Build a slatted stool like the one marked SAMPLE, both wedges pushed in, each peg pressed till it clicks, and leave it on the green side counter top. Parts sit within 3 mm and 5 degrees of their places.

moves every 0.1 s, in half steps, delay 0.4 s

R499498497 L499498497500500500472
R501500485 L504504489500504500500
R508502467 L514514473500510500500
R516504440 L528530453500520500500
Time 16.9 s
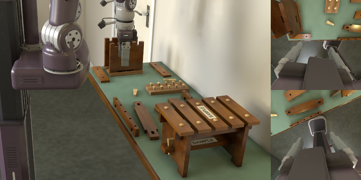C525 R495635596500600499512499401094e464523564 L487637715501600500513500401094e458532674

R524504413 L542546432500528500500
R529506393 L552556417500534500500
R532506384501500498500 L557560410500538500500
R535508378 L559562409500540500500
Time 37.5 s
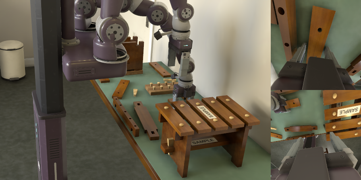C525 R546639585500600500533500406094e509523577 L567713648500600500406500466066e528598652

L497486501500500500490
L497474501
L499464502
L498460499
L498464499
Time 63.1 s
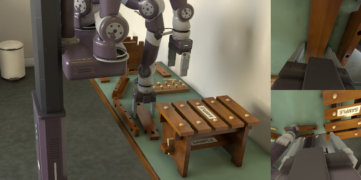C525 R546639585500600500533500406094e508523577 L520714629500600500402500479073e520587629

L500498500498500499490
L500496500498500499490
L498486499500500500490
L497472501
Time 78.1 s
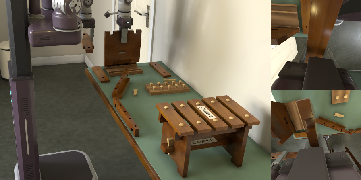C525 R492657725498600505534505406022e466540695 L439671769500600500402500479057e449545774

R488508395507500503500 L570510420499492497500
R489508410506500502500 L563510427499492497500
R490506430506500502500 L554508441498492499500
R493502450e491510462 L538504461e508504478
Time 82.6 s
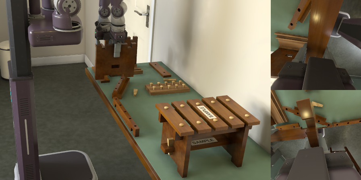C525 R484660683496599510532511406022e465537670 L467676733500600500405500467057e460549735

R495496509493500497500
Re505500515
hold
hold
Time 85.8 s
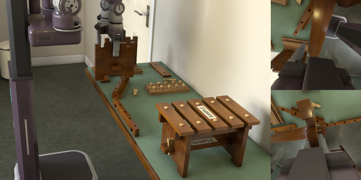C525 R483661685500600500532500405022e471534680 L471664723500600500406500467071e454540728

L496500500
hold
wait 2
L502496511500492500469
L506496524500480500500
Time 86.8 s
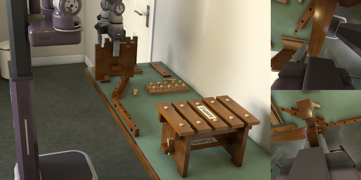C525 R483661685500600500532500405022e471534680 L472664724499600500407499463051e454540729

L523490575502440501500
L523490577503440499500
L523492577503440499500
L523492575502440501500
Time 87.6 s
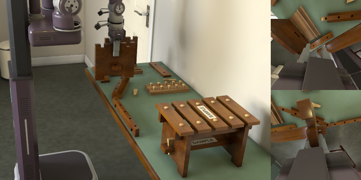C525 R483661685500600500532500405022e471534680 L481662753500600499461499408040e456539750

L519492563502452501500
L515494551502460501500
L512496536503470499500
L507496522503480499500
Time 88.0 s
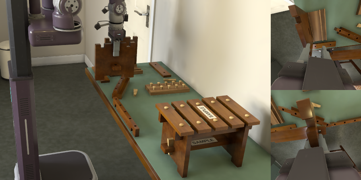C525 R483661685500600500532500405022e471534680 L487660769500600499505499400040e456540760

L503496510
hold
L498498499500500500500
hold
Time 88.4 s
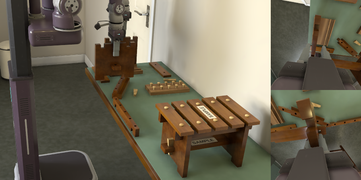C525 R483661685500600500532500405022e471534680 L490659779500600500531500405040e456542767

hold
hold
hold
hold
hold
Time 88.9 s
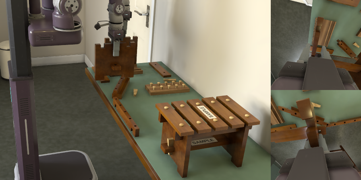C525 R483661685500600500532500405022e471534680 L491659780500600500534500406040e456542767

hold
L509510503500498500500
L519524507500496500500
L515536506
L507540503501498498500
L502534501
L498524499
L496516499
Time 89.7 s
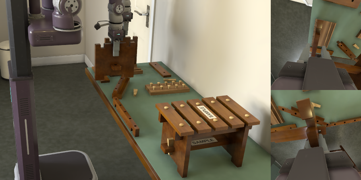C525 R483661685500600500532500405022e471534680 L493661780499600500535500406040e458545768

L496514499
L498516499
L498520499
L498528499
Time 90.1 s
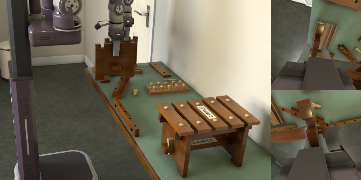C525 R483661685500600500532500405022e471534680 L494669781500600500536500407040e462551769

L498534499
L496530499
L498522499
L498510499
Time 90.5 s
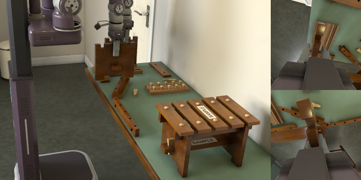C525 R483661685500600500532500405022e471534680 L494673781500600500536500407040e464554770

L498502499
hold
L496498499500500500460
hold
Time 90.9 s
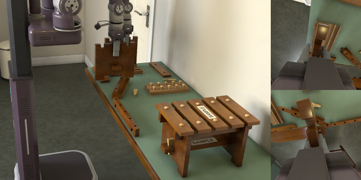C525 R483661685500600500532500405022e471534680 L494680781500600500536500407040e466559771

L498498499
hold
hold
hold
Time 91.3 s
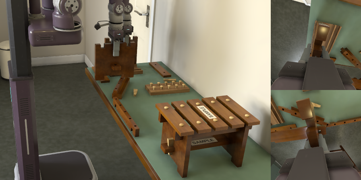C525 R483661685500600500532500405022e471534680 L494680781500600500536500407023e466560771

hold
R498476499 L500486500
R497460501 L500472500
R497458501 L498456499
R496466499 L496444499
R496480499 L498432499
L500426500
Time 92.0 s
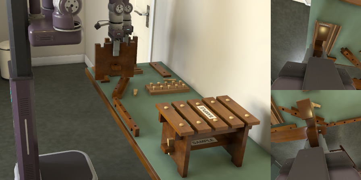C525 R483659685499600500532500405022e470533679 L494680781500600500536500407022e466559771

L500428500
L498436499
R498494499 L498450499
L498464499
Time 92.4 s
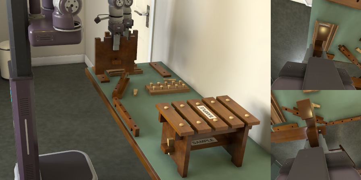C525 R483653685500600500532500405022e465528676 L494669781500600500536500407022e462551769

R497494501
L498492499
hold
hold
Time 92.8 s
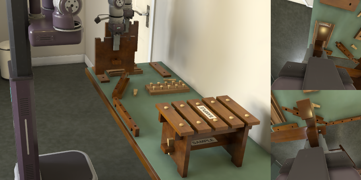C525 R483653685500600500532500405022e465528676 L494656781500600500536500407022e456542767

hold
B500497500
B501489500
B502479500
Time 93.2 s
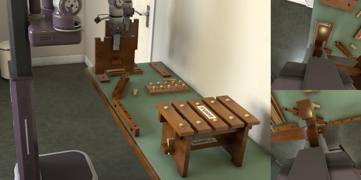C525 R483653685500600500532500405022e465528676 L494654781500600500536500407022e455541767

B503470501
B504461501
B505453501
B505446501
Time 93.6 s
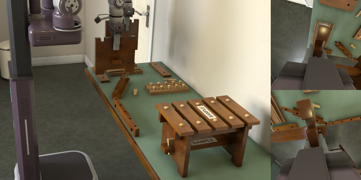C525 R483653684500600499532499405022e465528675 L495654780500600500536500407022e456541765

B506441501
L497496497 B506436501
B507433501
B507431502
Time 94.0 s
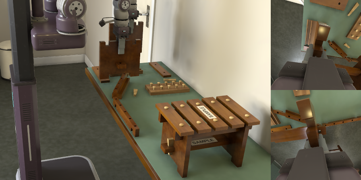C525 R490653669500600499532500405022e472528660 L502654765500600500536500407022e462541751

B507431502
B507432501
B507434501
B506439501
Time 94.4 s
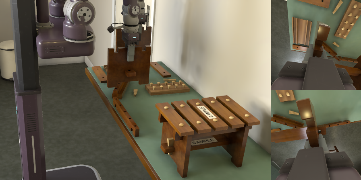C525 R502653645500600499533499405022e484528636 L513654741500600500536500407022e474541726

B505444501
B505451501
B504458501
B503467501
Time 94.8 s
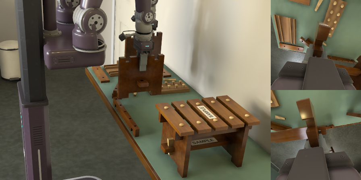C525 R515653618500600500533500406022e496528610 L525654714500600500537500407022e486541700

B502476500
B502486500
hold
hold
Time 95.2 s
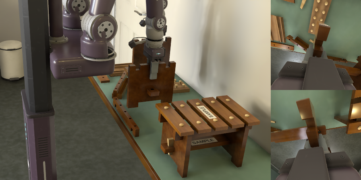C525 R524653599500600500533500406022e506528590 L534654695500600500537500407022e495541681

hold
hold
hold
R514500507502494501500
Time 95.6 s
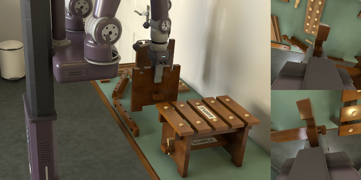C525 R527653592500600500533500406022e509528584 L537654688500600500537500407022e498541675

R531506524502486501500
R550510544503476499500
R568514559503470499500
R580516570503464499500
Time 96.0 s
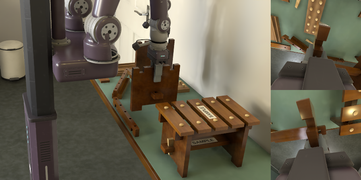C525 R527653593500600499533500406022e509528584 L537654689500600500537500407022e498541675

R585518574503460497500
R589520576503460497500
R589520576505460498500
R590518574505460498500
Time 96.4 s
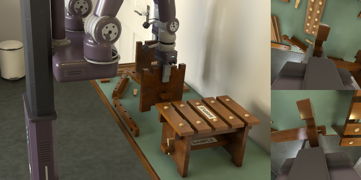C525 R538656601499600499549500413022e515534589 L537654689500600500537500407022e498541675

R587518571503462497500
R575516562503468497500
R561512553505472498500 L494494498
R544506538505480498500 L480488490
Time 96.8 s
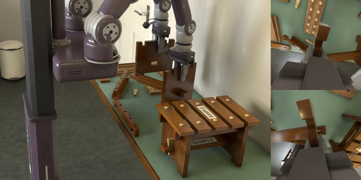C525 R557662617499600499573500432022e525545598 L537654689500600500537500407022e498541675

R527500525503488499500 L463480480
R511496511 L439474469499494502500
R501494503503498499500 L423472461499486502500
L417478459499466502500
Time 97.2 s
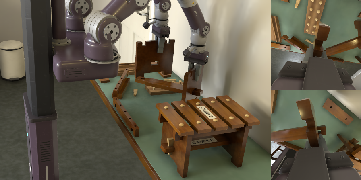C525 R574667631499600499588500453022e533559604 L537654689500600500537500407022e498541674

R497492497 L421486460499446502500
L423494461499438502500
L423498461499438502500
L429504463499438502500
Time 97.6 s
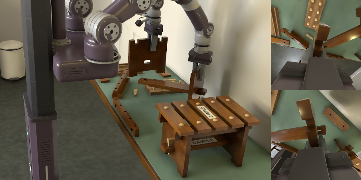C525 R578668634500600500591500458022e534562606 L526650684501600500542500409022e491533671

L435514467497444501500
L460528476493466495500
L483542489493488491500
L493548497493498489500
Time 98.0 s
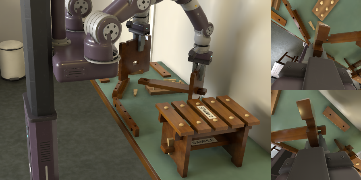C525 R578668634501600500591500458022e534562606 L509649676501600500576500435022e483528667

L493550495493500485500
L495556492492500482500
Re503498499 L498564493490502481500e442586495
L501556496491502484500
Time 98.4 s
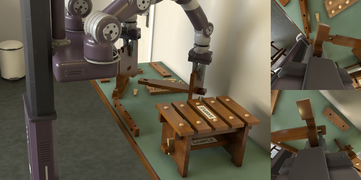C525 R578667634501600500591500458022e534562606 L501656671505600497591495458022e482531667

L503540499494500487500
L508518495496500492500e510520508
L517504489e521506501
Re501498498 L524494488e523496496
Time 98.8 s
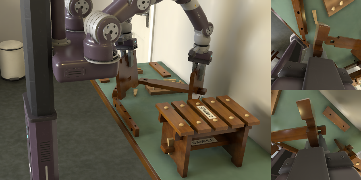C525 R578667634501600501591499458022e534562606 L501670670516598491589481459022e469548666

L524490488e517498494
L514490490e510498497
Le506500500
hold
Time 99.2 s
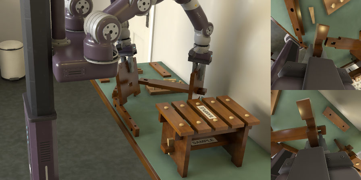C525 R578667634501600500591499458022e535562606 L503675669522597487588475460022e470554667

hold
L499496497
L499496497498500499500
hold
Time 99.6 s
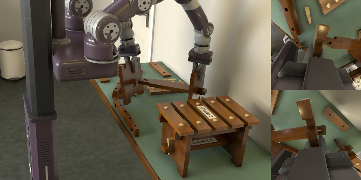C525 R578667634501600501591500458022e535562606 L507674668522597489588475459022e472553666

hold
hold
hold
L499494497
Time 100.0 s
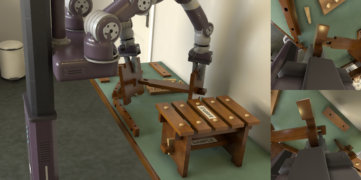C525 R578667634501600500591500458022e535562606 L507674668523597488588475460022e472553666

L503490499501500498500
Re501500498 L504488501e507492503
Re499500497 L504488501501500498500e511492504
L506490502e506496502
R498494499 L506488500499500497500e502498501
Re503502499 L505488498e506494502
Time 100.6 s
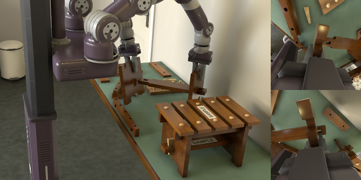C525 R578667634501600500591500458022e535562606 L507674668523597488588474460022e472553666

L506492496501500498500e509498499
Re501504498 L504492495e509496499
L501488496
L501488498500500500500
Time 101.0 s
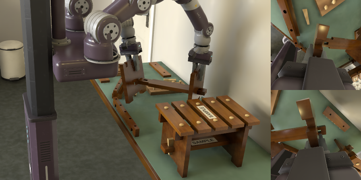C525 R578668634501600500591500458022e535562606 L509672669524596489587473460022e472551666

L503490497501500503500
L506494496502500505500
L507496494502500505500
L508494495502500505500
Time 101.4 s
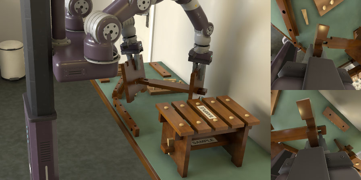C525 R578667634501600500591500458022e534562606 L510671668524597490587474459022e474550666

L507492494502500507500
L507492494502500507500
L508494495502500505500
L508494495502500505500
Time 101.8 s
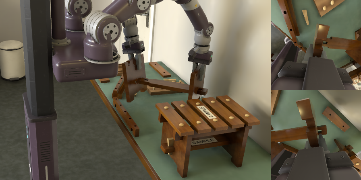C525 R578667634501600500591499458022e534562606 L511670668520598492589479459022e479548666

L508494495502500505500
L510494495502500505500
L510494495502500505500
L508494496501500503500
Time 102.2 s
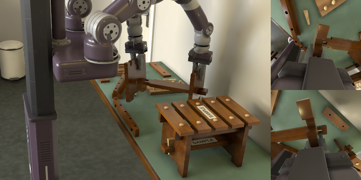C525 R578667634501600500591499458022e534562606 L512670667513599495590486458022e487546665

hold
R496494499500500500500 L496496499498500499500
hold
hold
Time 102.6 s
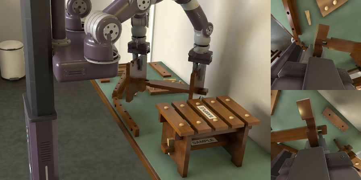C525 R579667634502600500591498458022e534562606 L514670666506600498591494458022e497544665

hold
hold
hold
R494494498503500503500 L489498500
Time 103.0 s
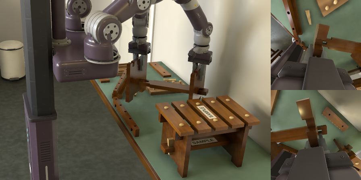C525 R578668634502600500591498458022e534562606 L514670666505600498591494458022e498544665

L482498504
R494494498501500503500 L479498505498500495500
L479502505496500488500
L478504507492500482500
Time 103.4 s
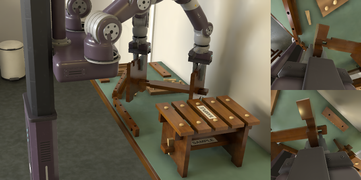C525 R579668634502600500591498458022e534562606 L514670666505600498591494458022e498544665

R496494500502500501500 L476504506490500481500
L476504506492500482500
L482504504493500485500
R499494497 L489502500
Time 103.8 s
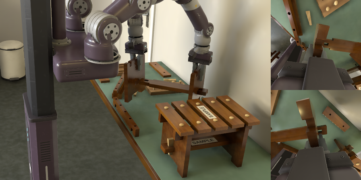C525 R578668634501600501591500458022e534562606 L511671668512599496590487458022e489546666

L494498498499500497500
hold
hold
hold
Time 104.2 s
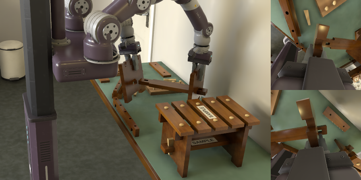C525 R578668634501600501591500458022e534562606 L507672669524596490587473459022e472551666

hold
hold
L497496497
hold
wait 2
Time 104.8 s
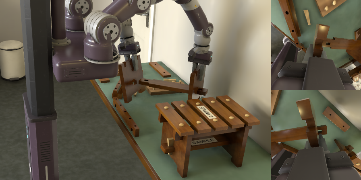C525 R578668634501600501591500458022e534562606 L507672669525596490587473459022e470552666

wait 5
L499496497
L502496494
L505496493
L507498494501498498500
Re499500497 L507498494e513500500
L505496493
L505494493498500499500
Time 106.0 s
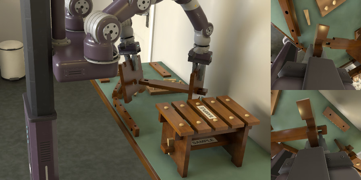C525 R578668634501600501591500458022e534562606 L507672669525596490587473459022e471552666

L507494494
L504494495
hold
hold
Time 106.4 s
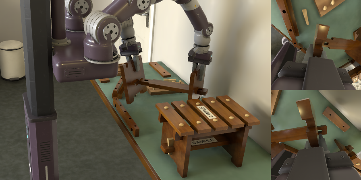C525 R578668634501600501591500458022e534562606 L509673668525596490587473460022e472552665

L498492499
L498488499
L496486499
L496488499
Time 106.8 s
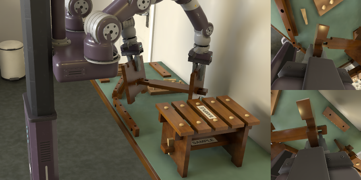C525 R578668634501600501591499458022e534562606 L510672667525596490588473460022e474551665

hold
L501494496500500500500
L504494495501500503500
L506494496502500505500
